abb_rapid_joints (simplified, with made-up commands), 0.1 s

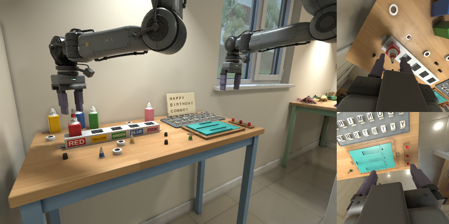R joints -38 -1 1 131 -2 -94 0, 219 -250 205, 0 0 -100, 0 -100 0, 94. L joints -4 -3 38 96 -10 -91 3, 332 457 136, 0 0 -100, 52 -86 0, 45. Torso joints 717. Base. Camera -357 476 269, 83 -51 -22, -52 -85 2
T_ROB_R: MoveAbsJ [-37.8,-1.3,1.5,131.4,-1.6,-93.5,-0.4], v10, fine, tool0;
T_ROB_R: g_MoveTo 94.0;
T_ROB_L: MoveAbsJ [-4.0,-3.5,38.2,96.3,-10.4,-91.2,3.1], v10, fine, tool0;
T_ROB_L: g_MoveTo 44.9;
Set_torso [717.1];
Set_base [0.0,0.0,0.0];

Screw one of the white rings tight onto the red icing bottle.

T_ROB_L: MoveAbsJ [-4.2,-4.0,35.8,100.8,-7.0,-95.2,8.5], v200, fine, tool0;
Set_base [-0.1,0.0,0.0];
